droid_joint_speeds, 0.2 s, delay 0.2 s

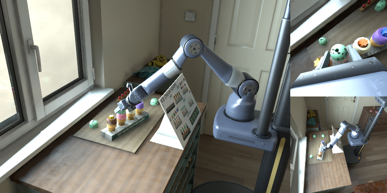R joints -29 59 71 -65 39 103, 674 194 146, 65 -30 -70, -42 -91 0, 61. Torso joints 575. Base. Camera 34 1418 900, 34 -83 -44, -92 -39 2

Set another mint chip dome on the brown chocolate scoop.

[0.00, -0.09, 0.01, 0.08, 0.03, -0.11, 0.40, 0.000, 0.000, 0.000, 0.00]
